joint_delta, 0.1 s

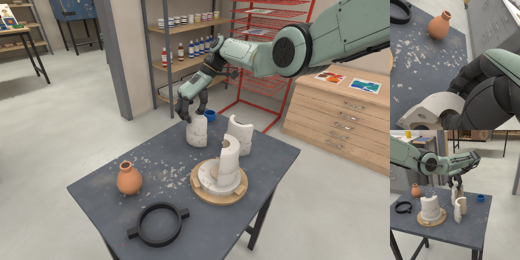R joints 21 48 36 37 -89 -99, 709 -109 941, 0 1 -100, 24 97 1, 26, tips 20 34 148, 31 79 150, 8 79 149, -14 48 74. Torso joints 778. Base. Camera 211 344 1364, 59 -55 -59, -68 -74 1

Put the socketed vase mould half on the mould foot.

R498468594495460545485t503526492i498485496m499487496r500501497 B500500500
